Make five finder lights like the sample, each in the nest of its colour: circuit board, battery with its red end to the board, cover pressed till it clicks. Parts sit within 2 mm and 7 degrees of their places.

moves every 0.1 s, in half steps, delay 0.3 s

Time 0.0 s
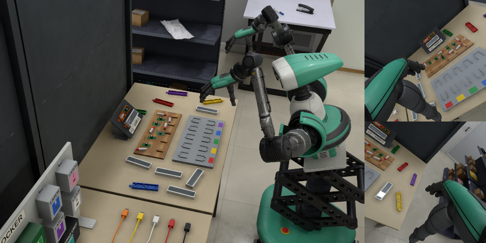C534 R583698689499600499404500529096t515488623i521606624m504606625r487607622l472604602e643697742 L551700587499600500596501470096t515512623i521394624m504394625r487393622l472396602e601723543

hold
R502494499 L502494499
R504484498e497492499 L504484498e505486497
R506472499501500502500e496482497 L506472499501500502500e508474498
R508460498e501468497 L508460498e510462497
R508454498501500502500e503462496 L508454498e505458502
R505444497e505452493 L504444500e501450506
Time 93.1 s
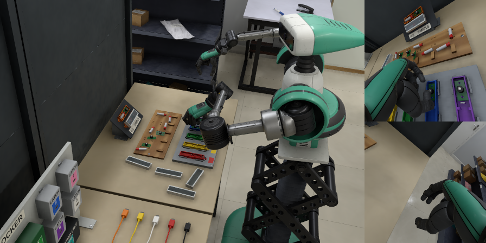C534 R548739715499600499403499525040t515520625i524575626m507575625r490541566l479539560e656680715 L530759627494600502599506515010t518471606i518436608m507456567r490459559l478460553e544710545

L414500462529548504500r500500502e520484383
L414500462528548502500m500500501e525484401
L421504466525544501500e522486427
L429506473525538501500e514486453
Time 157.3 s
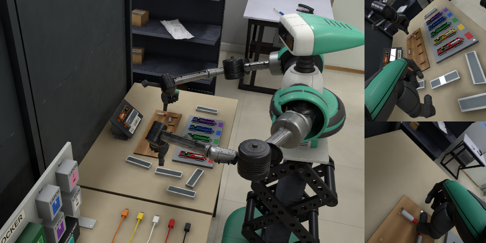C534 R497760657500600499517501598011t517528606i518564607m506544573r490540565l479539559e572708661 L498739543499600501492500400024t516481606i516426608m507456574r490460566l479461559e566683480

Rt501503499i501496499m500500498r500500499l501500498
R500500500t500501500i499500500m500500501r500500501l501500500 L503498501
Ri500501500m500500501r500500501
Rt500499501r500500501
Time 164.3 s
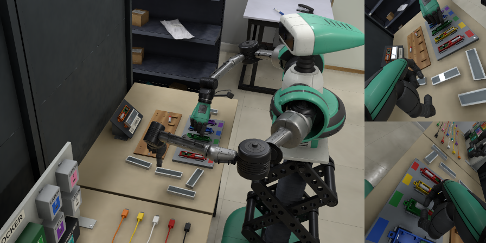C534 R540760610499600499474499403001t518534607i519555608m506544565r490541557l478541552e596703700 L497739542499600500493500400024t516481606i516426608m507456574r490460566l479461559e566683480

R500500500
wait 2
R500502500501502502500
R499504498503504501500
R499508498
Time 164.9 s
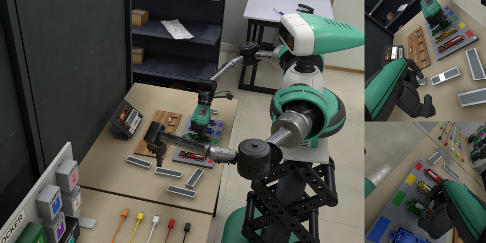C534 R540761610500600499476499403001t518534607i519555608m506544565r490541557l478542552e596704699 L497739542499600500493500400024t516481606i516426608m507456574r490460566l479461559e566683480

R500510500
R500512500
R500508500i500497498r500501500
R500504500t500501500i500499500
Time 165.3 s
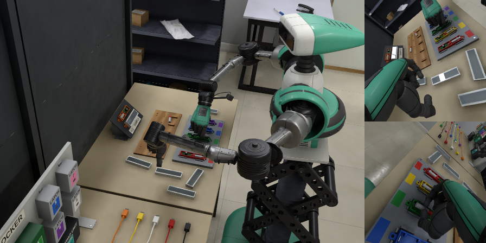C534 R540762610499600500474500403001t518534607i519555608m506544565r490541557l478542552e595704699 L497739542499600500493500400024t516481606i516426608m507456574r490460566l479461559e566683480

Rt500499500i500501500r500499500
Rt500498500i500501500r500499500
Rt500497500i500502500
Rt500497500i500503500
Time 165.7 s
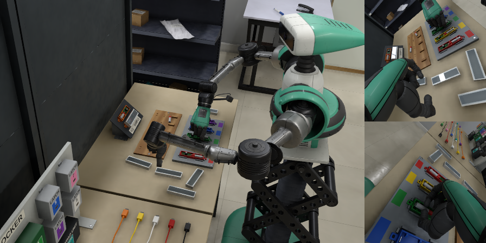C534 R540763610499600500474500403001t517534606i519555608m506544565r490542558l478541552e595705699 L497738542499600500493500400024t516481606i516426608m507456574r490460566l479461559e566683480

Rt500499500
Rt500501500i500503500
Rt500502500
hold
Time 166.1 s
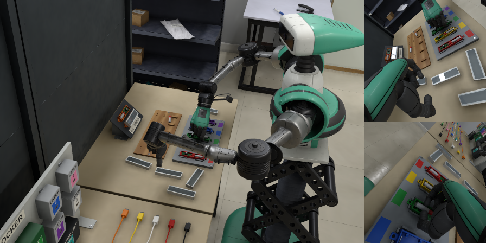C534 R540764610499600500474500403004t518531606i519557608m506544565r490541558l478541552e595705699 L497739542499600500493500400024t516481606i516426608m507456574r490460566l479461559e566683480

Ri500500501
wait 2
R500490500
R500482500
R501482493i499502500m500500502r500500502l500500502
R500492487i499502499m500499506r500500504
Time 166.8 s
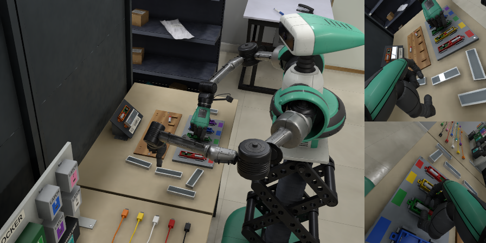C534 R540764610499600500474500403004t517533606i519559608m506544565r490541558l478541552e595705699 L497739542499600500493500400024t516481606i516426608m507456574r490460566l479461559e566683480

R499500485m500500506l501497503e490496494
R499504489t500501500m500500506l501498503
R500512496m500499503r500500502l500500503
R502520499m500500502r500500502l500500503
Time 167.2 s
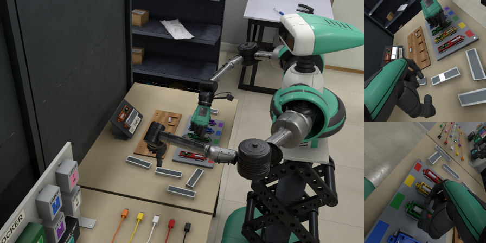C534 R540761608499600500474500403005t517533606i518561608m506543568r490541560l478541554e595704698 L497739542499600500493500400024t516481606i516426608m507456574r490460566l479461559e566683480

R500524500m500500502r500500502
R501526502r500500502l501499502
R501524502500500500500t500498503r500500502
Rt500496504
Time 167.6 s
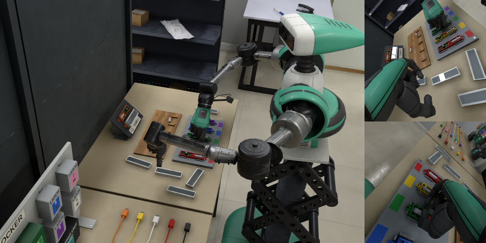C534 R540763607499600500474500403002t518535604i518561608m506543573r490541563l478539558e593704697 L497738542499600500493500400024t516481606i516426608m507456574r490460566l479461559e566683480

R500506500t500495505
R501496502t500494506
R501488502t500493506
R501482502t500494505
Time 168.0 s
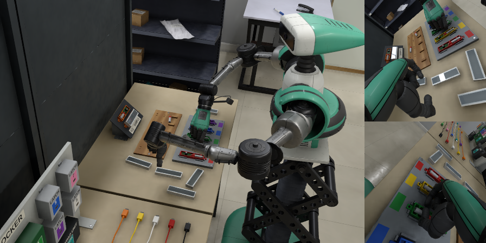C534 R539764607498600500474500403001t517537603i518561608m506543574r490541565l479539559e594705697 L497738542499600500493500400024t516481606i516426608m507456574r490460566l479461559e566683480

R501486502t500496503
Rt500501499
Rt500503497r500500501
hold
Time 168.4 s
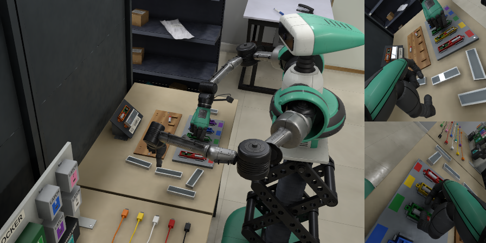C534 R539762607499600500474500403007t517530609i518561608m506543574r490541565l479539560e594704697 L497739542499600500493500400024t516481606i516426608m507456574r490460566l479461559e566683480

R500498500
R498492501500502500500
R496484504500506500500
R487484513500514500500
